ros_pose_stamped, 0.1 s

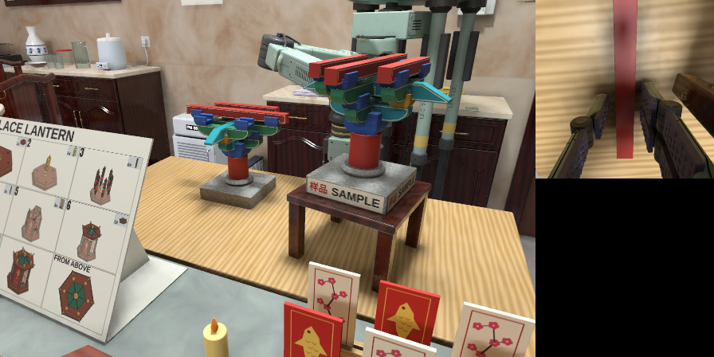R 668 218 38, 0 0 -100, 94 34 0, 33. Base. Camera 1338 696 421, -62 -68 -39, -74 68 -2
pose: {position: {x: 0.6675, y: 0.2178, z: 0.0378}, orientation: {x: 0.575, y: 0.818, z: -0.001, w: 0.002}}
gripper: {position: 0.0334}
base: {forward: 0.0000, left: 0.0000, turn_left: 0.000}

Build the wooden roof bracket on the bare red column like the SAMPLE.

pose: {position: {x: 0.6676, y: 0.2177, z: 0.0261}, orientation: {x: 0.575, y: 0.818, z: 0.000, w: 0.002}}
